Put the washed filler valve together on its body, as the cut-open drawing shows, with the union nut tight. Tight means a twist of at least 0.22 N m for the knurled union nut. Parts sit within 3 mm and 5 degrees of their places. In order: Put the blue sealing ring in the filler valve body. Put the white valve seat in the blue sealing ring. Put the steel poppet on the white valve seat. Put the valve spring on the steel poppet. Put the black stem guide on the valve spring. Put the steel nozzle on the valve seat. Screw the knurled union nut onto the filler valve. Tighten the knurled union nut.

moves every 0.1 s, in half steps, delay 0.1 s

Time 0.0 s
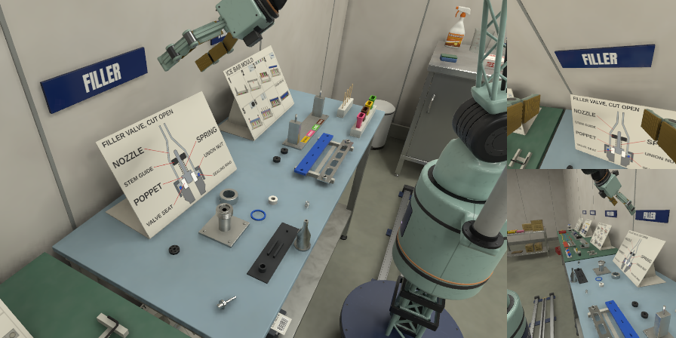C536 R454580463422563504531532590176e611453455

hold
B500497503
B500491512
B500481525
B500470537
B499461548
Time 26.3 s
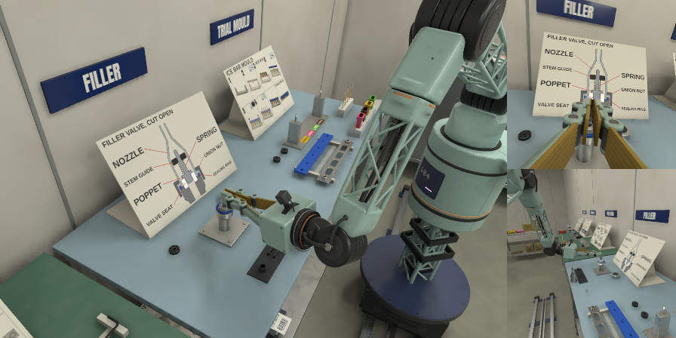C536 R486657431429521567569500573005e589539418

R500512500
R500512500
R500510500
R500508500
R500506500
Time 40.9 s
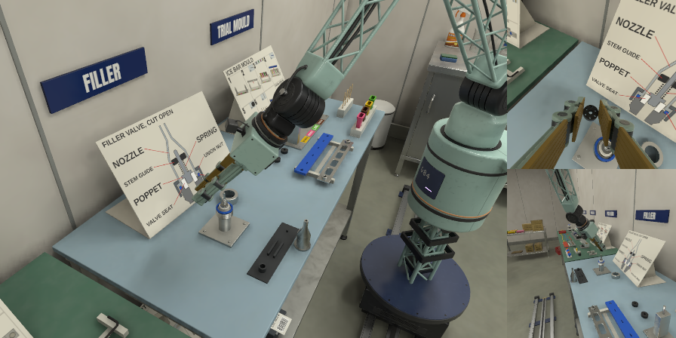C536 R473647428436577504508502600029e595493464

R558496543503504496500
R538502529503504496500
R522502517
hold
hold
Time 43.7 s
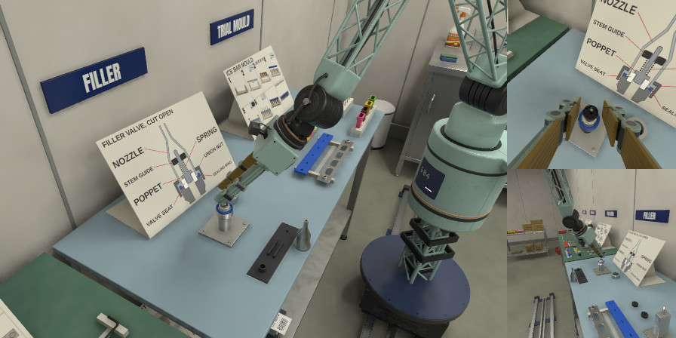C536 R483655435438578506510500599044e595493464

R538464495500502498500
R555472489500502498512
R576492482501502496500
R594510475501504494508
R601526472501506492500
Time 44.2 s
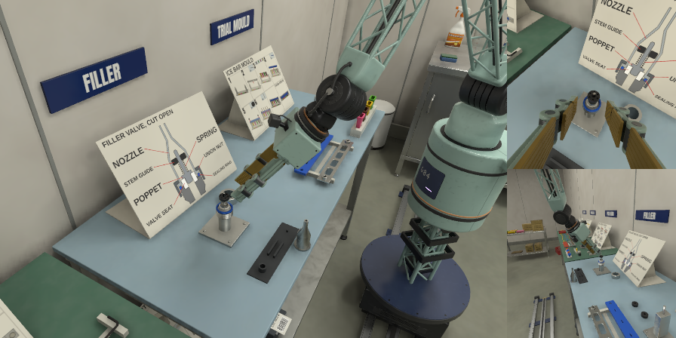C536 R499649431439579507512501599064e606485463

R605530472501508492506
R607534472499506492500
R605540474499506492500
R602544476501506492500
R596546475501506490500
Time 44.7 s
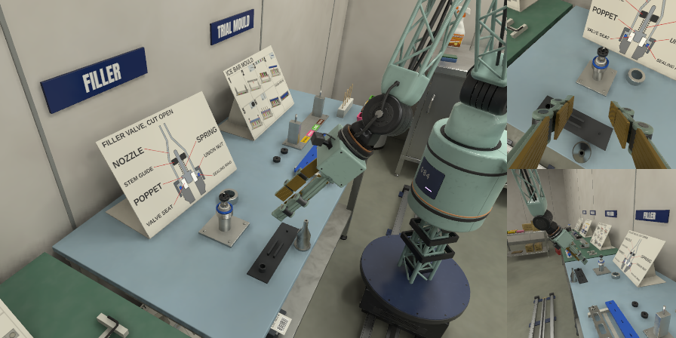C536 R527658424443581509517501599070e616484452

R580542479501506490500
R561536486501504492503
R539524491499502494503
R522514497499502496503
R510506499
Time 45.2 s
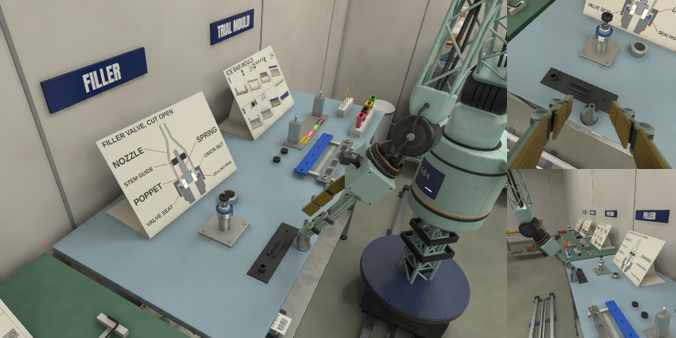C536 R541665421446583511520500598073e619486445

hold
R500502500
hold
hold
hold
R498512500500498500500
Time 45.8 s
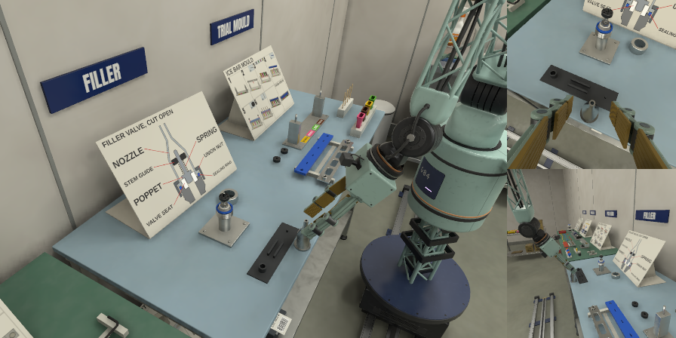C536 R541666420447584511520500598073e619486445

R496526501500496500500
R494544501500496500500
R492552501500498500492
R492554501
R492548501498498500485
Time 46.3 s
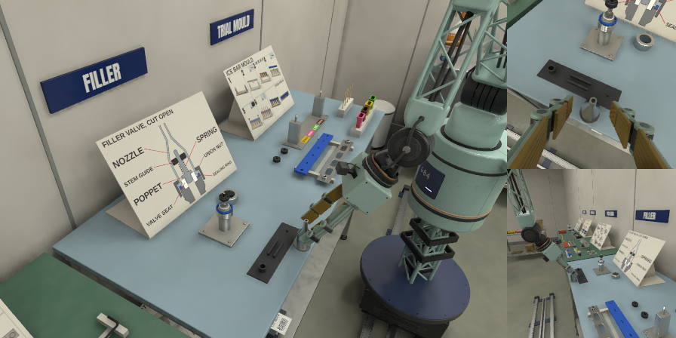C536 R540674421447584510518500598073e614492441

R496534503
R498520500500500500474
R500510500500504500500
hold
R500500500500502500500
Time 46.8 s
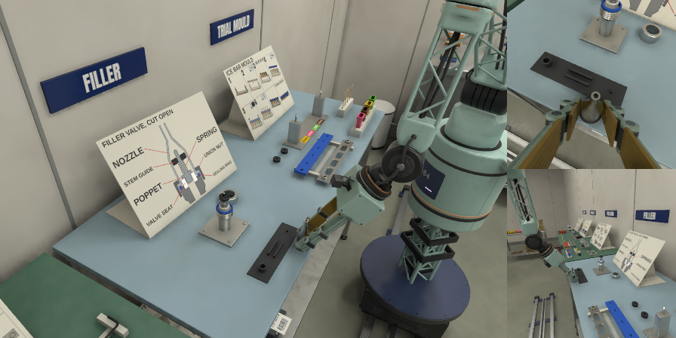C536 R539682421447584510519500598038e609498437

hold
hold
R500500500500500500490
R500498500
R500484500498502500500
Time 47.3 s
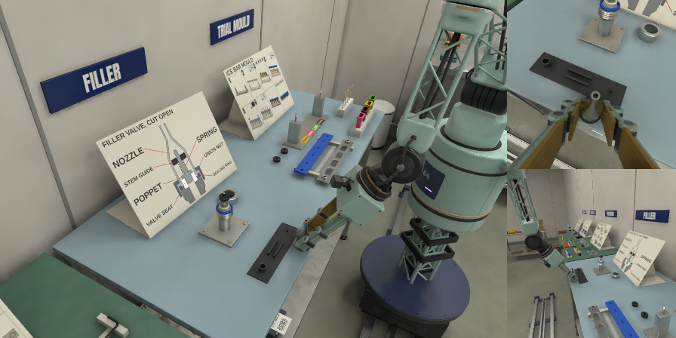C536 R539682421447584511520500598037e609498437

R498466500496500503500
R494440503497500504500
R483420506497500504500
R461412511498498502500
R442416516500498502500
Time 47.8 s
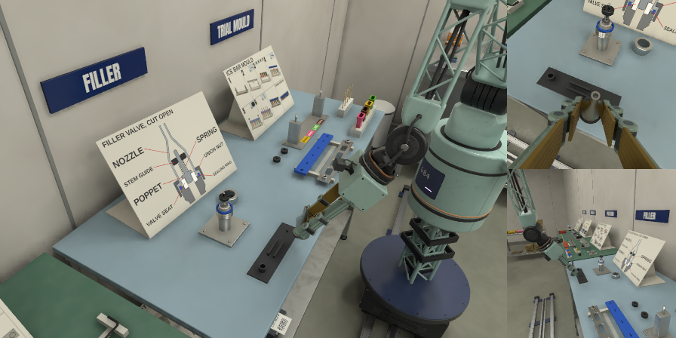C536 R536668421444583508519503598037e614490443

R426422518502498502500
R424424518502498502500
R416434521502496502500
R408446522502496502500
R402460525502494502500
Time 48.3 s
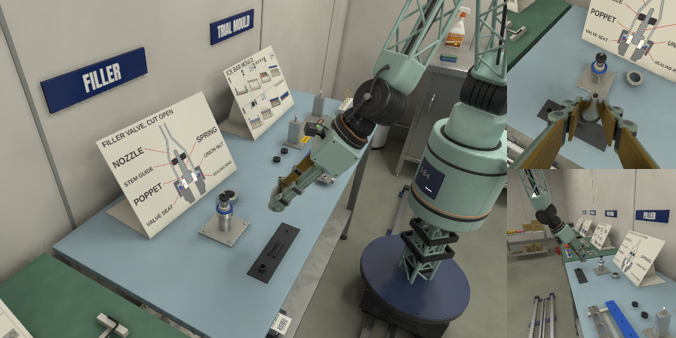C536 R514648427446583508517501599037e614481461

R400472525502494500500
R398484526500494502500
R402490523500494502500
R418496521
R438498516501496504500
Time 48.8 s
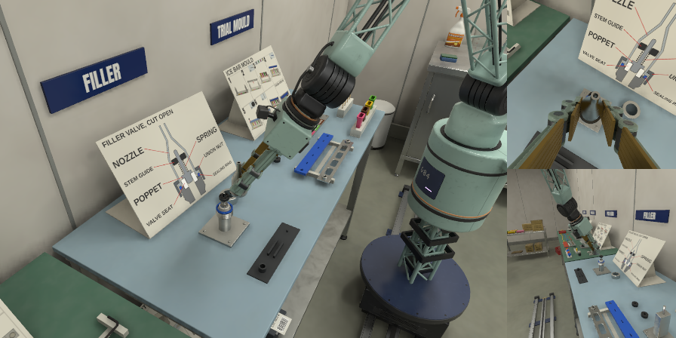C536 R489645434448585506512500599037e602486468

R461496509501496504500
R480498505
R494498501
hold
hold
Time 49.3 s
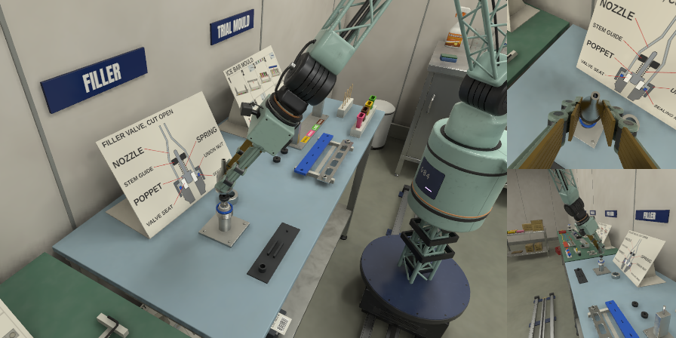C536 R483644435446584506511500599037e599487469

R500500500
R500502500
R500508500
R502514498
R500516498
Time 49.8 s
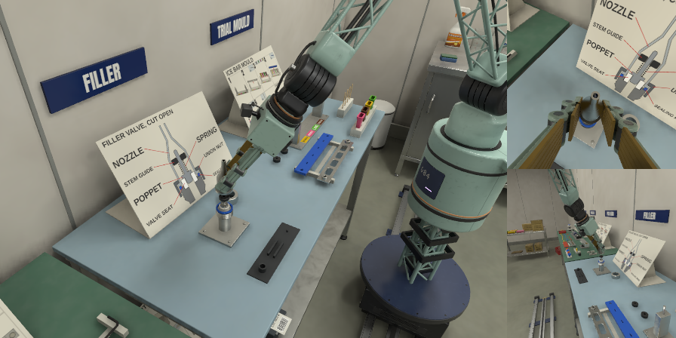C536 R483646435446584506511500599037e599488468

R500514500
R500514500
R502516500
R502522500
R500528500
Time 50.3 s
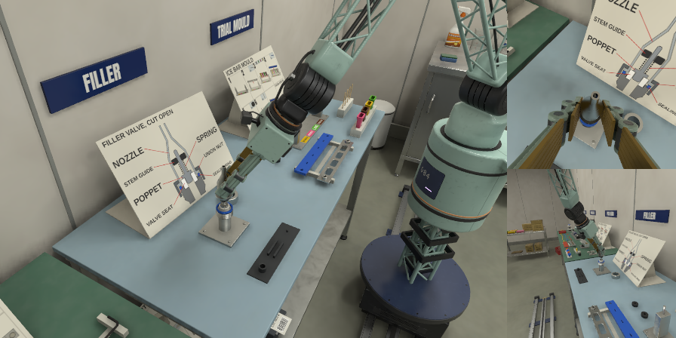C536 R483651435446584506510500599037e596490467

R500532500
R500532500
R500528500
R500528500
R502522500
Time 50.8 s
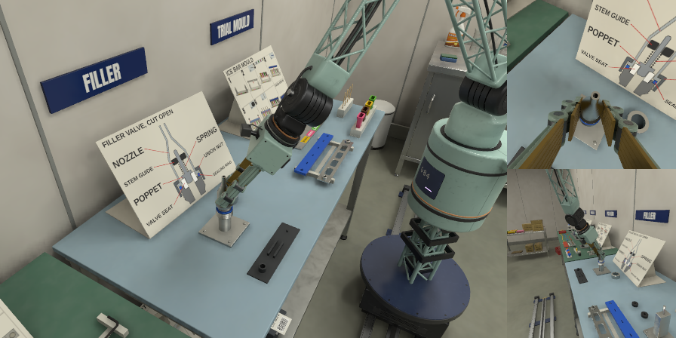C536 R483659435446584506511500599037e592495465

R502514500
hold
hold
hold
R500502500500500500515
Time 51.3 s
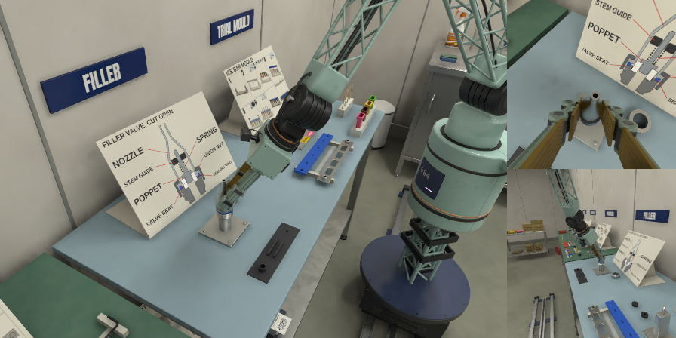C536 R483661435446584506510500599037e592496464

hold
hold
hold
hold
hold
R500482500498500502500
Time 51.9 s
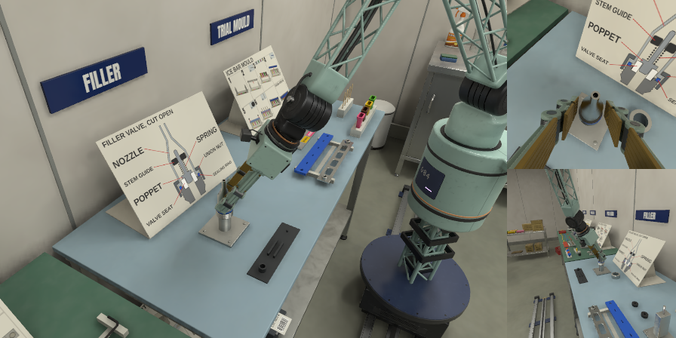C536 R483661435446584506510500599052e591496464

R500462500
R502432502497500504500
R500416502495500507504
R501416504495502509500
R499430510497504506524
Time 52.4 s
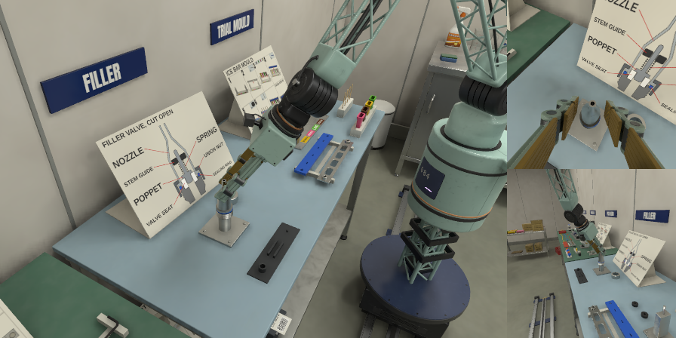C536 R483646435442582503510503599053e601486470

R498456531500512500500
R497472555501520496520
R496484577501528490500
R496494591500534486500
R497518587497536478500
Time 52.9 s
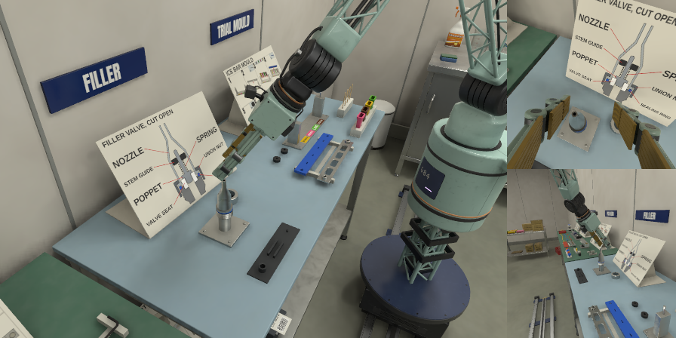C536 R483636445444582510523504597084e603482474

R500544573496534472500
R499570555492532469500
R502586542490530467500
R500598532483528464500
R499604524479528462500
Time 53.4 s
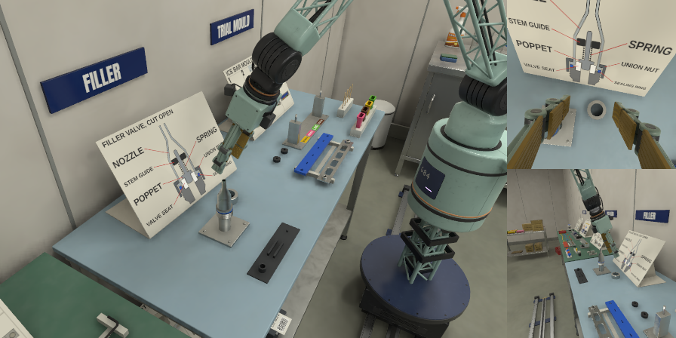C536 R483651464473595517554500584084e585494481

R499594520475524467500
R500578514476518475500
R502550512482512484500
R501532506487506490500
R501514504491502495500
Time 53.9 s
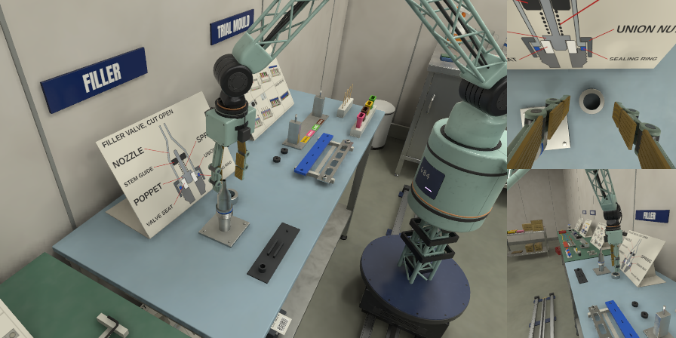C536 R483671468499600503568499574084e569509489

R500506502
hold
hold
R500502502
R500514502500498500500
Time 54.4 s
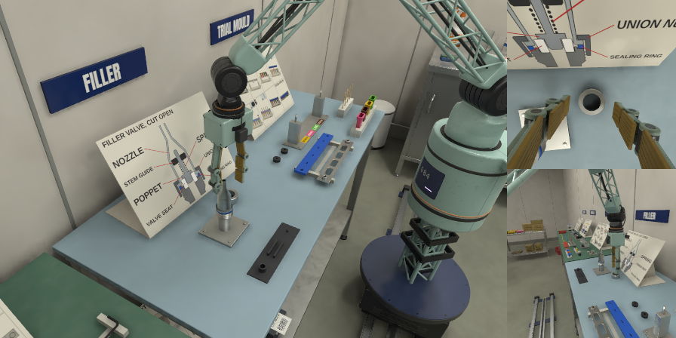C536 R483672468500600500568500573084e569510490

R500528500500496500495
R500544500
R502548500500500500489
R500540500
R500524500500500502481
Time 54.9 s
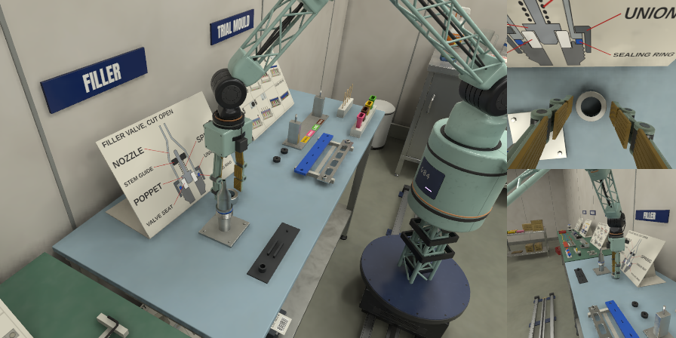C536 R483683468501600500567500574073e565516489

R500508500500502502500
R500504500500504502500
hold
R500502500500502500500
R500502500500500500494
R500502500500500500500
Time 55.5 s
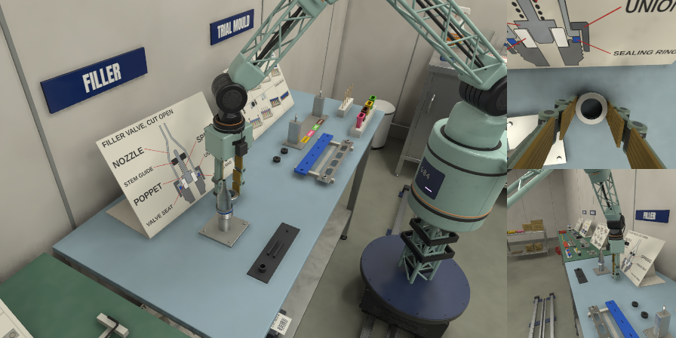C536 R483683468500600500568500573057e565516488

R500500500
R500488500
R500468498500498502500
R499434494499488504500
R498408488498480502500
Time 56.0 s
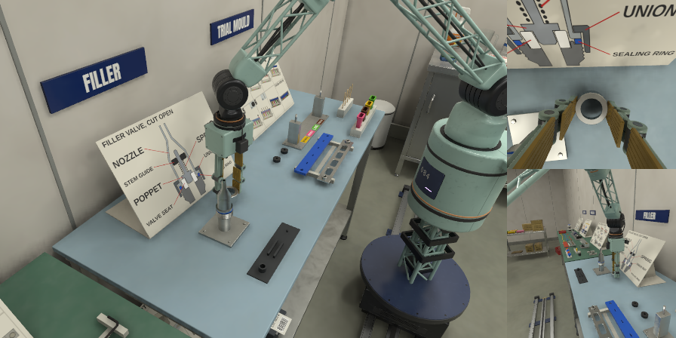C536 R483677468498600500566501575057e568511489

R500394486500474502500
R500394484502470500500
R500394482502468500500
R497394480500468500500
R499396474500466500500
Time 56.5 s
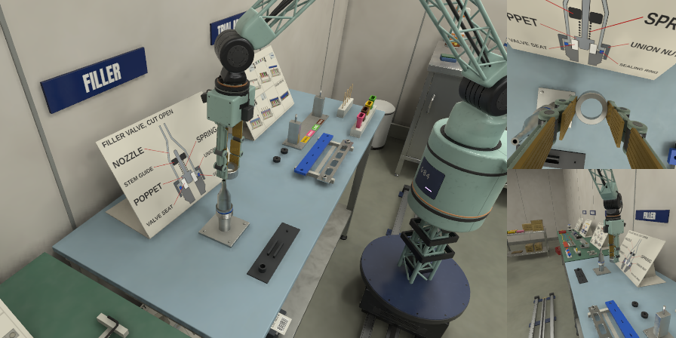C536 R483649463496600499543502590057e580497489

R498400466500462502500
R498424452502462500500
R496450438502464498500
R496480422501464496500
R497500414501464496500
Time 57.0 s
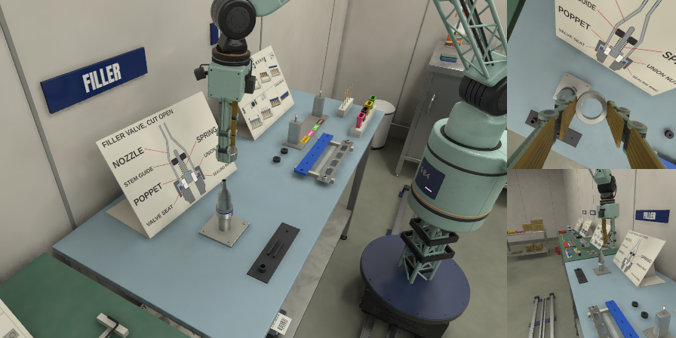C536 R482631452496600499513501599057e586493486

R496516422501470496500
R498518440499476496500
R499514462498484498500
R499508478498490500500
hold
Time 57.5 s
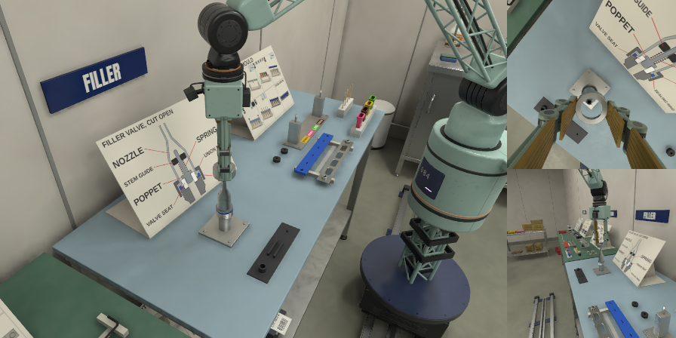C536 R482635435500600501490499599057e581501475

hold
hold
hold
R500514498
R500530498
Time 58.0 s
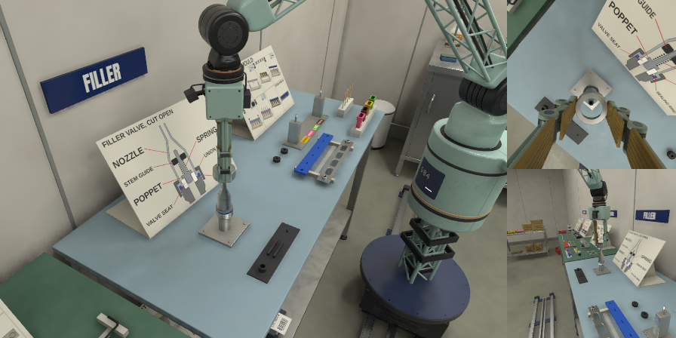C536 R482635435500600500490500599057e581501475

R500552498
R500564500
R500560500
R500550502498500500500
R500540502
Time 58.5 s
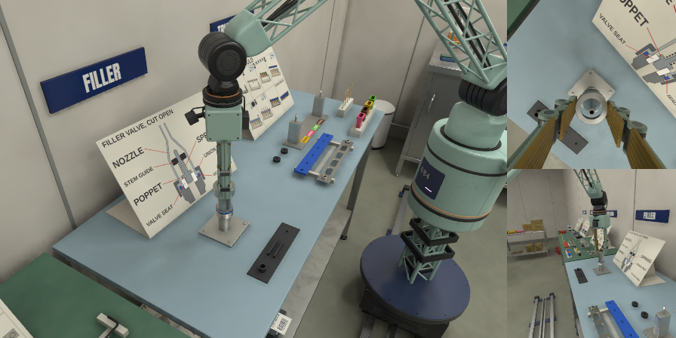C536 R482651435501600500490500599057e576507473

R500540500
R500542498
R500540500
R500532500
R502522500
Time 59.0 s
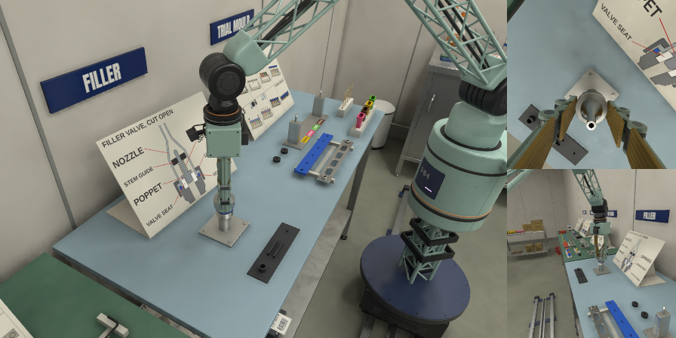C536 R482661435501600500490500599057e573511472

R502516500
R500512500
R500506500
hold
hold
R500504500500526500500
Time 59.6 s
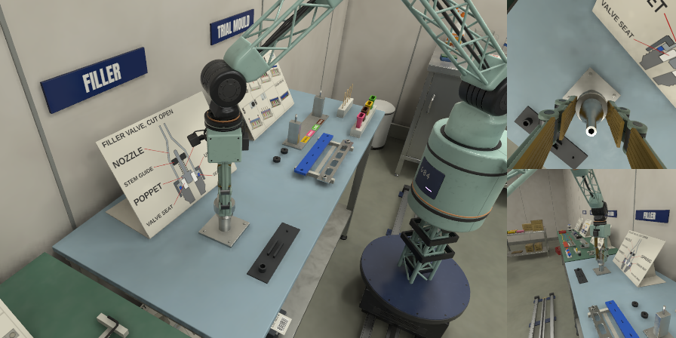C536 R482663435500600500490500599057e572513472

R500504498500552500500
R500504500500570500500
R500504500500580500500
R500504500500584500500
R500504500500584500500
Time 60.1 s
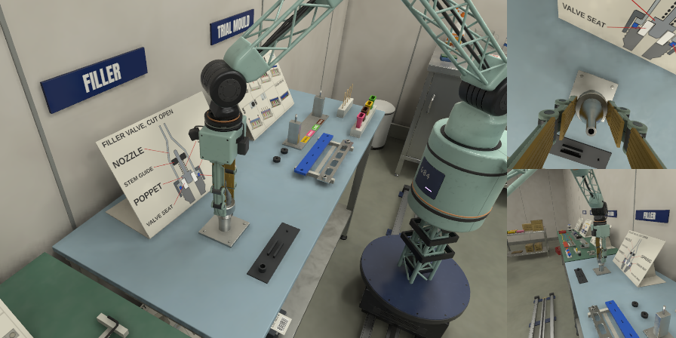C536 R482663435500600500543500590057e572513472

R500504500500584500500
R500504500500584500500
R500504500500582500500
R500504500500584500500
R500504500500584500500
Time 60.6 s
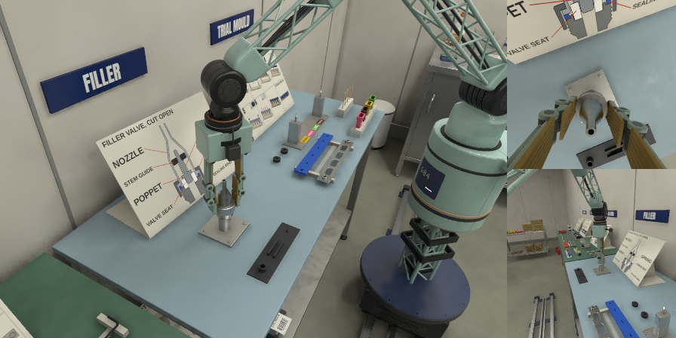C536 R482664435500600500594500535057e572513472

R500504500500584500500
R500504500500584500500
R500504500500584500500
R500504500500584500500
R500504500500584500500
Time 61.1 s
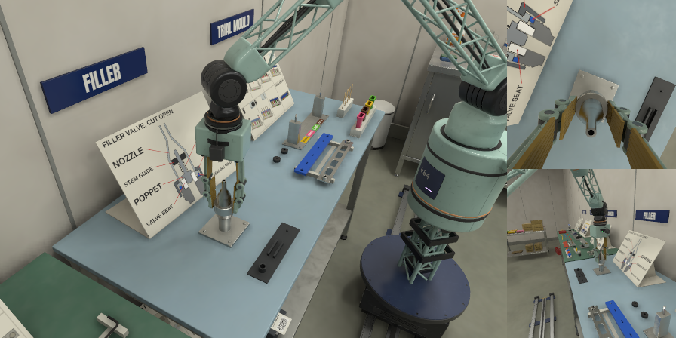C536 R482664435500600500592500460057e572513472

R500504500500584500500
R500504500500582500500
R500504500500582500500
R500504500500584500500
R502504500500584500500
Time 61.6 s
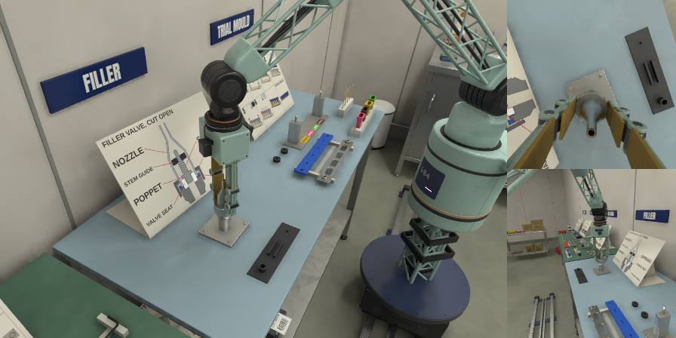C536 R482664435500600500545500411057e572513471

R502504500500584500500
R502504500500584500500
R500502500500584498500
R500502500500584498500
R500502500500584500500
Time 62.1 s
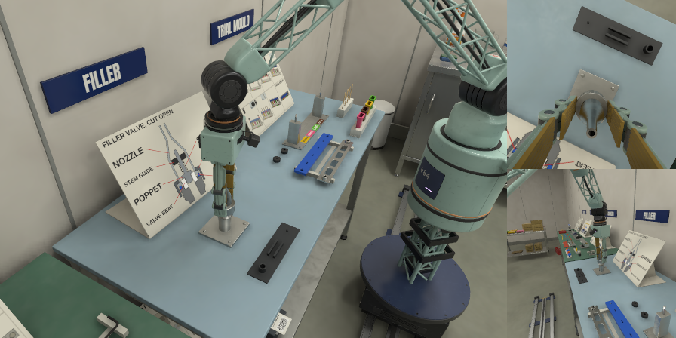C536 R482664435500600500463500407057e572513471

R502502500500584500500
R502502498500584500500
R500502498498582500500
R500502500498582500500
R500502500498582500500
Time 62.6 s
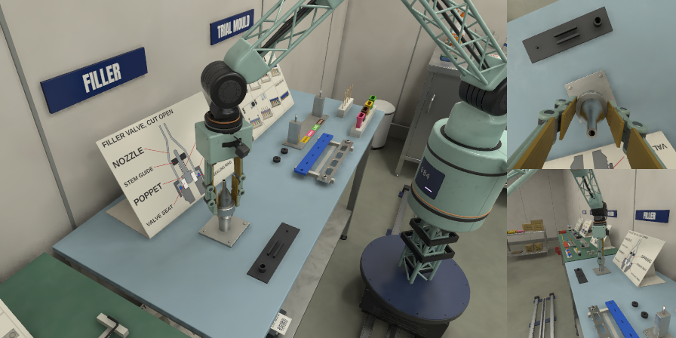C536 R482664435500600500412500453057e572513471

R500502498498582500500
R500502498500582500500
R500500498500582500500
R500500498500584500500
R500500498498584500500
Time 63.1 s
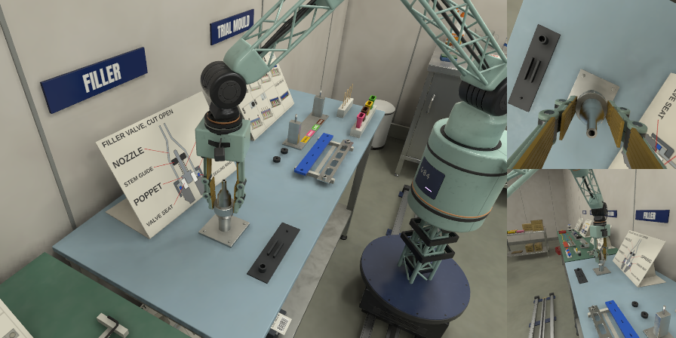C536 R482664435500600500406500535057e572513471

R500500498498580500500
R500500500500564500500
R500500498500544500513
R500500498500518500500
R500500498500494500500
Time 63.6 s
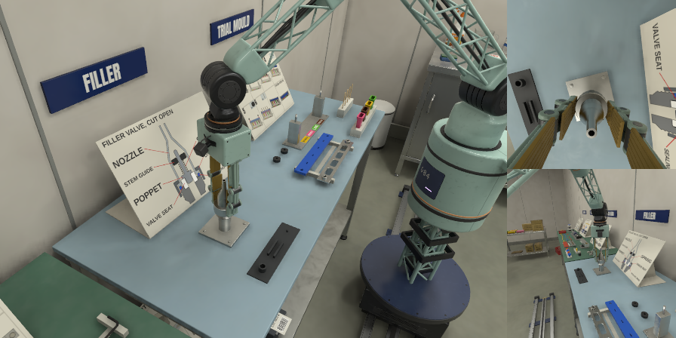C536 R482664435500600500439500579057e572513471

R500500500500460500500
R500500502500432500500
R500500500498418500500
R500500500500416500500
R500500500500418500500
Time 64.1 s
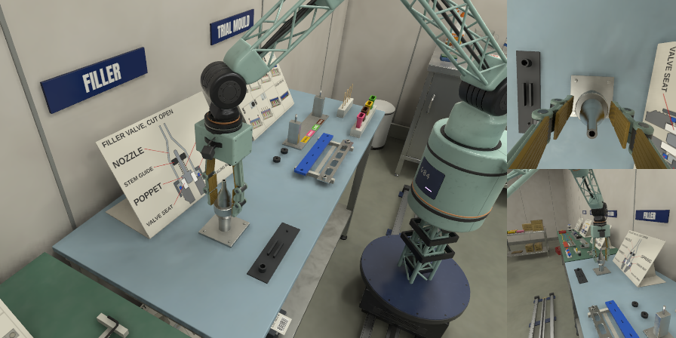C536 R482664435500600500409500542071e572513471

R500500500500418500500
R500500500500418500500
R500500500500418500500
R500500500500416500500
R500500500500416500500
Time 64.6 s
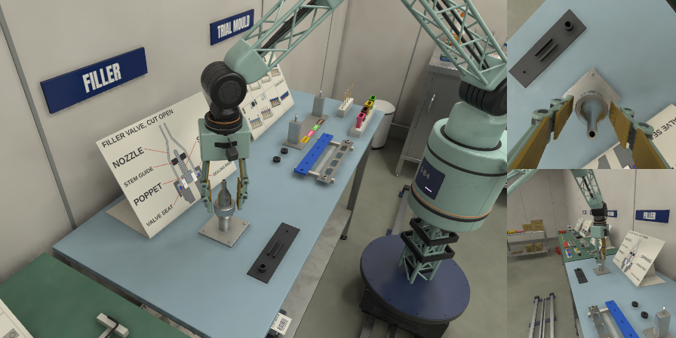C536 R482664435500600500406500467071e572513471

R500500500500418500500
R500500500500418500500
R500500500500418500500
R500500500500418500500
R500500500500418500500
